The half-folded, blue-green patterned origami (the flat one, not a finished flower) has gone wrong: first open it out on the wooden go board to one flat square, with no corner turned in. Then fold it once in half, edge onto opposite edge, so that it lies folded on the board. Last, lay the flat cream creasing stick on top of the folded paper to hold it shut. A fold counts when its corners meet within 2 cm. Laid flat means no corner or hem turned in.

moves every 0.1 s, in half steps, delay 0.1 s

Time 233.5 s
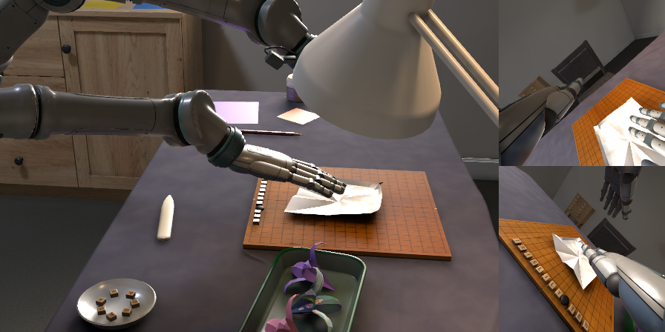C524 R511621477521598499597479513026t556604574i526640592m504650597r482642592l460620581e403565431 L540595499517598493404518520023t558399576i524367600m504355603r483362596l461381583e426534505

Lt479539508i496575514m502598488r506592499l513569510
Lt469543498i499553501m502573467r507582472l517575485
Li500524497m502531471l511551470
Lt487516495l508519479
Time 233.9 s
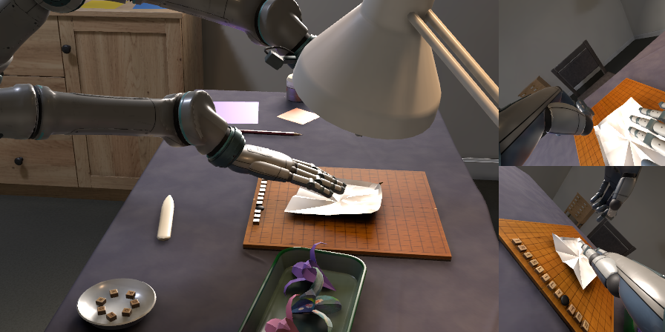C524 R511621477521598499597479513026t556604574i526640592m504650597r482642592l460620581e403565431 L540595499517598493404518520000t537437586i517442621m505455602r489452603l472448597e426534505

Lt495504497i500499500m501503495r501505492l505504492
Lt498502498i500501500r501503493l502501495
L502500496500502498500i500502499m500501498r501502494
L507504485498506496500t499502499
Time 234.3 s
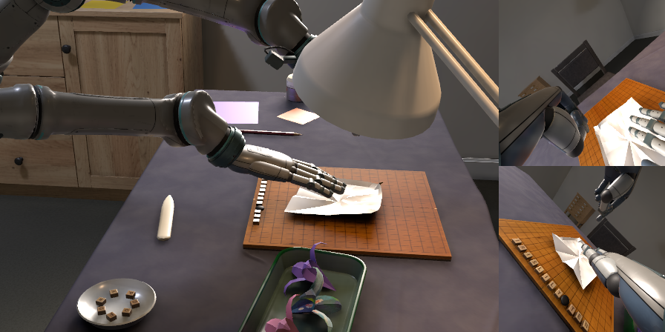C524 R511621477521598499597479513026t556604574i526640592m504650597r482642592l460620581e403565431 L540595499517598493404518520000t523453582i517446621m506464588r491468582l480468574e426534505

L514508469497510492500t499501498i500503499
R500500500 L522514454495514486500t499501499i501504499e515514511
L529514444494516479500e519516516
L533512438492516477500t499500500i500501500e522520520
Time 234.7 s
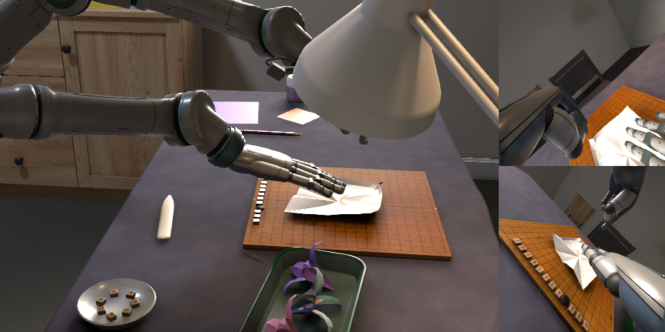C524 R511621477521598499597479513026t556604574i526640592m504650597r482642592l460620581e403565431 L544597491525596488408527527000t522455580i518451619m506464587r491469578l481468571e427536507

L537504441490512473500i500499500e524524526
L538502449492506473500e526528530
L539498461494500473500e525528534
L540496477494492477500e525530536
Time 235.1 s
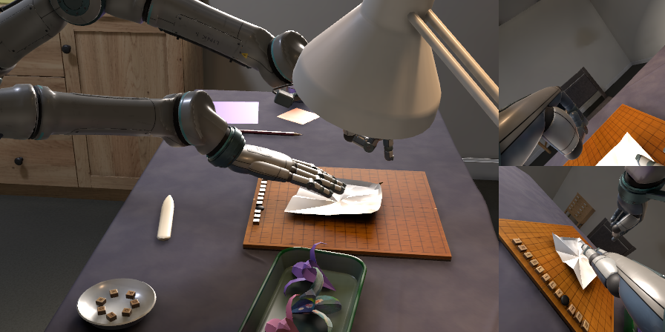C524 R511621477521598499597479513026t556604574i526640592m504650597r482642592l460620581e403565431 L553598478541589481417545532000t522455580i518450619m506464587r491469578l481468571e432541511

L537500495495486486500e525534538
L533504513498482496500e523536538
L526510524502482504500e521536536
L516516529501486510500e517534533
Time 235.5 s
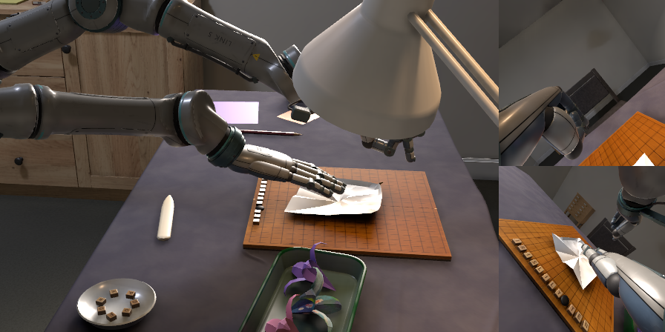C524 R511621477521598499597479513026t556604574i526640592m504650597r482642592l460620581e403565431 L559598477549585483418552523000t522455580i518450619m506464587r491469578l481468571e438548519

L507518533501490516500e514532531
L500518530500496520500e510526529
L496516528498502520500e508522527
L492512523497504518500
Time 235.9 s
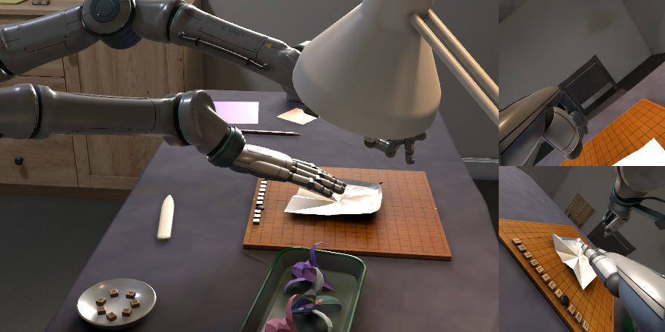C524 R511621477521598499597479513026t556604574i526640592m504650597r482642592l460620581e403565431 L561602485539591487410541517000t522455580i518450619m506464587r491469578l481468571e441555526

L491508517497506516500
L493504511497506512500
L495504508497504508500
L496502504
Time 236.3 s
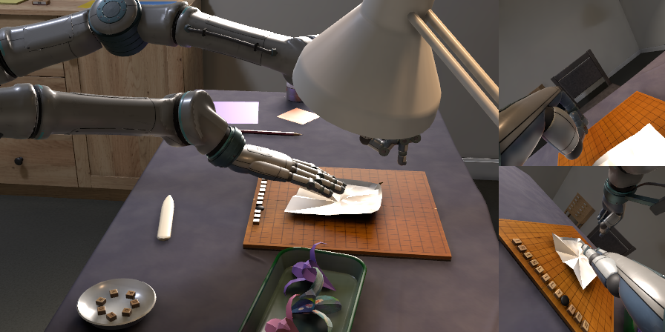C524 R511621477521598499597479513026t556604574i526640592m504650597r482642592l460620581e403565431 L559604488528594483407531520000t522455580i518450619m506464587r491469578l481468571e442559531

L498500502500502500500
hold
hold
hold
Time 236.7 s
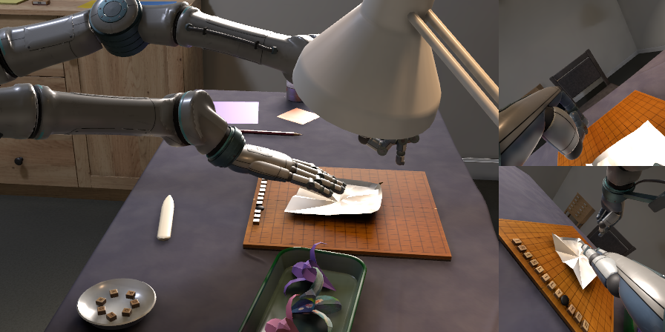C524 R511621477521598499597479513026t556604574i526640592m504650597r482642592l460620581e403565431 L558604488528595483407531521000t522455580i518450619m506464587r491469578l481468571e442559532

Re502510494
Re505520488
R500500500e505528484
Re503530484
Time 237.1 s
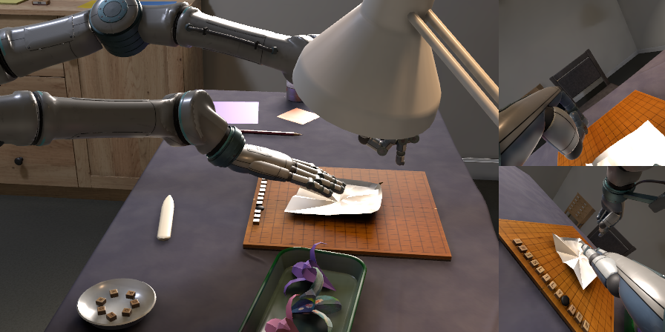C524 R511621477521598499597479513026t556604574i526640592m504650597r482642592l460620581e403567430 L558604488528595483407531521000t522455580i518450619m506464587r491469578l481468571e442559532

Re505534488
R500500502500502500500e503534492
R495508516502512498500e500522504
R485520535502524496500
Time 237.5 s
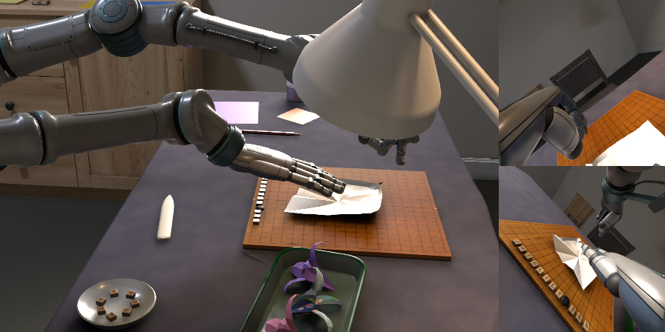C524 R511621477521598499597479511026t556604574i526640592m504650597r482642592l460620581e404574427 L558604488528595483407531521000t522455580i518450619m506464587r491469578l481468571e442559532

R480526551500530496500
R480528553500534496500e499520562
R487530537500524496500e499534544
R495532516500510498500e498536520 Le500500500
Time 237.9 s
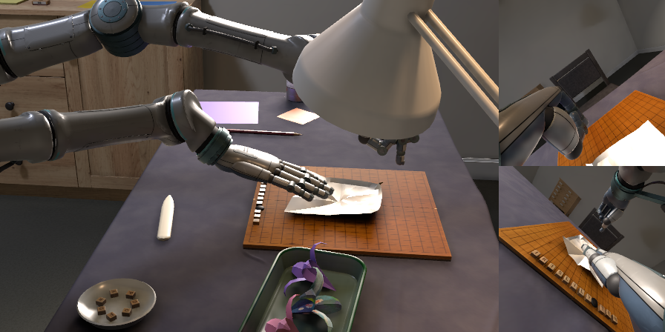C524 R507627487523597496597476489026t556604574i526640592m504650597r482642592l460620581e404577436 L558604488528595483407531521000t522455580i518450619m506464587r491469578l481468571e442559532

R500524500e498528502
R498516500e500518500
R500508502e498510502 L500500500
R500506502
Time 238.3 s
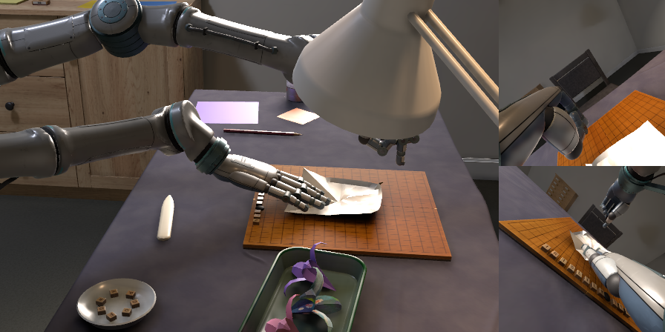C524 R507632488524597495596476487026t556604574i526640592m504650597r482642592l460620581e404583438 L559604488528595483407531521000t522455580i518450619m506464587r491469578l481468571e442559532

R500506494500494500500
R501504482500484500500
R502500476500480500500
R500500476502478500500
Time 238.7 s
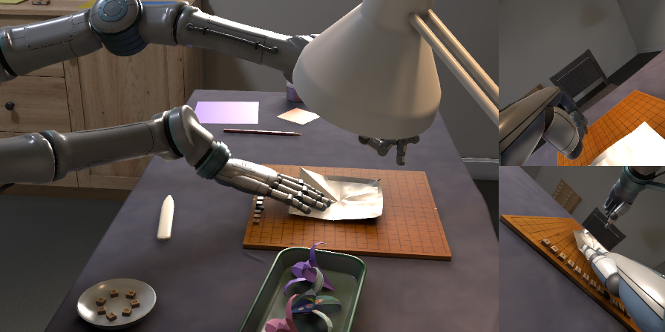C524 R507633486524597496597476494026t556604574i526640592m504650597r482642592l460620581e404583435 L559604488528595483407531521000t522455580i518450619m506464587r491469578l481468571e442559532

R500500480502478500500
R502500478500478500500
R502500478500478500500
R502500476502478500500
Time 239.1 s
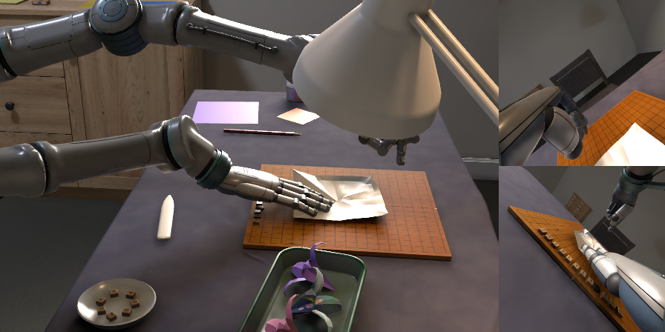C524 R507633481525597500596476510026t556604574i526640592m504650597r482642592l460620581e404582425 L559604488528595483407531521000t522455580i518450619m506464587r491469578l481468571e442559532

R501500484502486500500
hold
R500500500500498500500
hold
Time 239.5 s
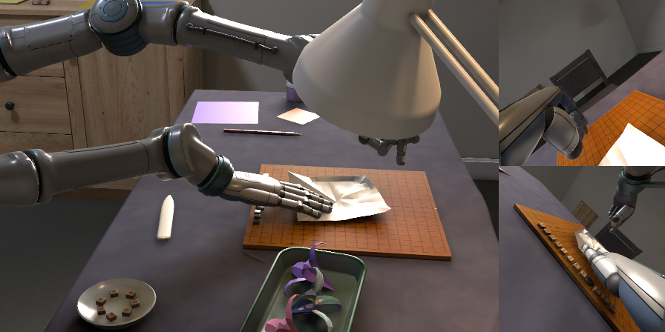C524 R507632479524597503595475519026t556604574i526640592m504650597r482642592l460620581e403583420 L559604488528595483407531521000t522455580i518450619m506464587r491469578l481468571e442559532

hold
hold
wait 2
L500502500502498500500
R500502500 L496516502506492504500
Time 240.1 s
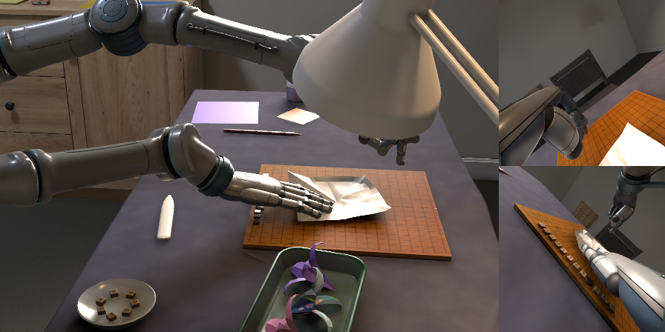C524 R508632479524597503595475519026t556604574i526640592m504650597r482642592l460620581e403583420 L559604488528595483407531521000t522455580i518450619m506464587r491469578l481468571e442559532

R500502500500500502500 L492530503507488509500
R500504500 L492538505509484509500
L491540507509484509500
L494544504508490507500
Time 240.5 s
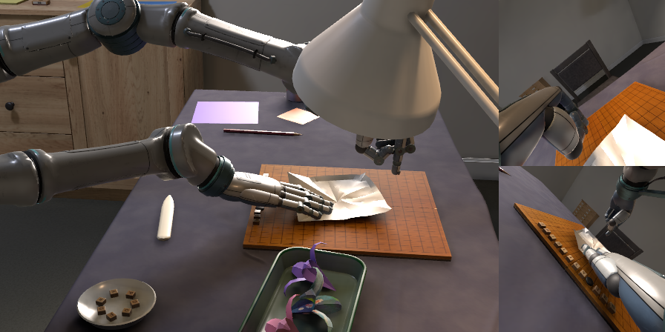C524 R508633479524597503595476519026t556604574i526640592m504650597r482642592l460620581e403583420 L557610489524596490404526514000t522455580i518450619m506464587r491469578l481468571e442558528

L494548502
L496536502
L492522499
Ri501500500 L490512497
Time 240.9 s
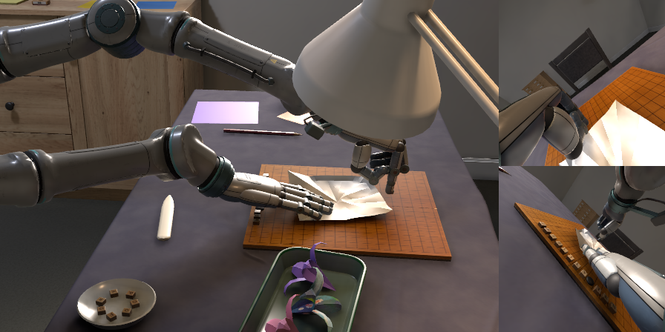C524 R508633479524597503595476519027t556604574i526640592m504651596r482642592l460620581e403583420 L556619490522597494403522511000t522455580i518450619m506464587r491469578l481468571e442559526

Rm500498501 L488504497
L490496499
Rm500498502 L490492499
L490488499
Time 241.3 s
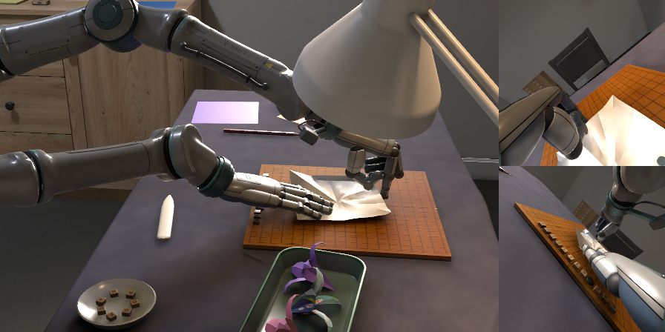C524 R508633479524597503595476519026t556604574i527640592m504650596r482642592l460620581e403583420 L553620490522597494403522511000t522455580i518450619m506464587r491469578l481468571e441556526

Rm500498503 L488484499
L486480497
L484478497
L482478497
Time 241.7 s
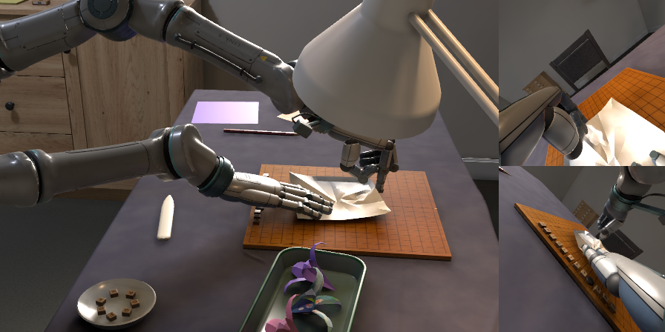C524 R507633479524597503595476519026t556604574i527640592m504650597r482642592l460620581e403583420 L551617490522597494403522511000t522455580i518450619m506464587r491469578l481468571e440551527

L482482499
L488488499
hold
hold
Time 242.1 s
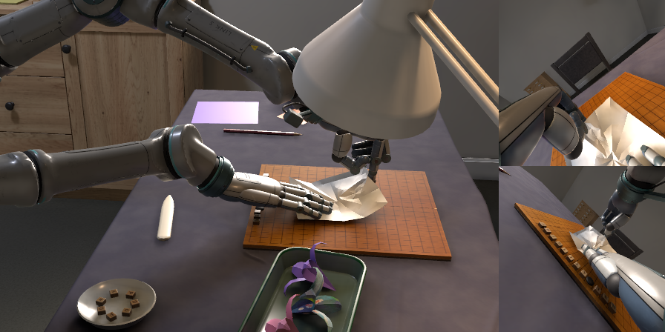C524 R507633479524597503595476519026t556604574i527640592m504650597r482642592l460620581e403583420 L547613489522597494403523511000t522455580i518450619m506464587r491469578l481468571e437546527

L500502500
hold
hold
L490494499
Rm500498503 L480486498
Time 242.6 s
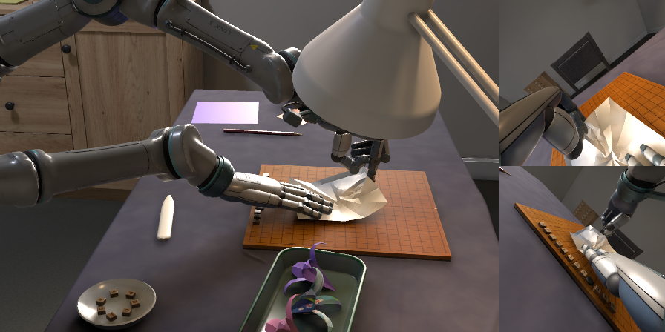C524 R508633479524597503595476519026t556604574i527640592m504650597r482642592l460620581e403583420 L547613489522597494403522511000t522455580i518450619m506464587r491469578l481468571e437546527

L474484496
L472488496
L472490498
Rm500499501 L474490498
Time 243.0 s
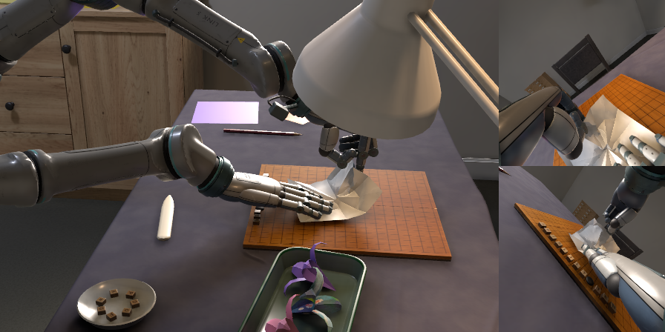C524 R507633479524597503595476519026t556604574i527640592m504650597r482642592l460620581e403583420 L542610489522597494403523511000t522455580i518450619m506464587r491469578l481468571e433539527

L474494496
Rm501498502 L474496496
L484498499
hold
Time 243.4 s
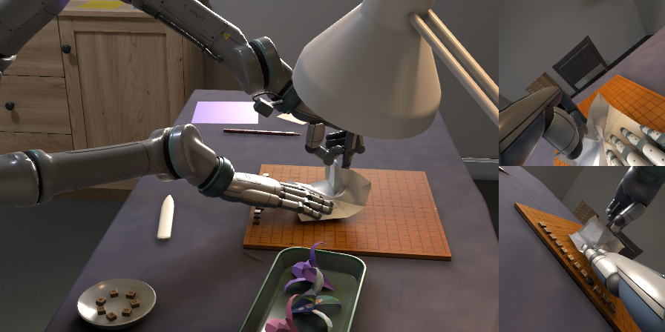C524 R507633479524597503595476519026t556604574i527640592m505650597r482642592l460620581e403583420 L536608488522597494403522511000t522455580i518450619m506464587r491469578l481468571e429533525

hold
hold
Rm500498503
hold
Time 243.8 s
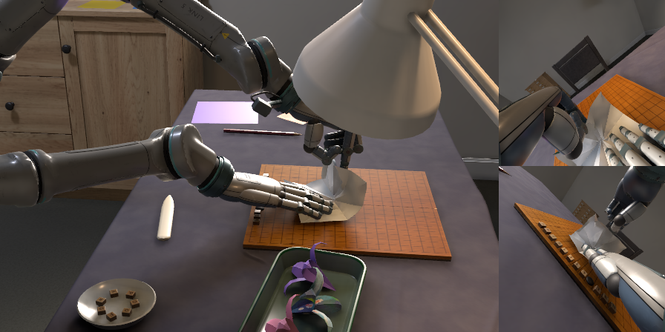C524 R507633479524597503595476519026t556604574i527640592m505650597r482642592l460620581e403583420 L535608488522597494403522511000t522455580i518450619m506464587r491469578l481468571e429532525

hold
Rm500498502
Rm500499501 L496500498498506500500
L486500495496516500500
